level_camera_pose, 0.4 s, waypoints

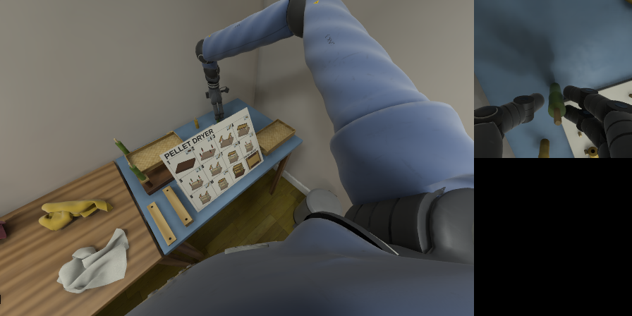R -123 623 810, 0 100 -1, 35 -1 -94, 26, tips 0 -24 177, 15 24 178, -15 24 178. Base. Camera 1479, 0 80 60, 100 0 0
R469656452500600499535499406026t500500500i500500500m500500500 B500500500

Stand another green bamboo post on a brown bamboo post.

R469656452500600499535499406012t500508500i500492500m500492500
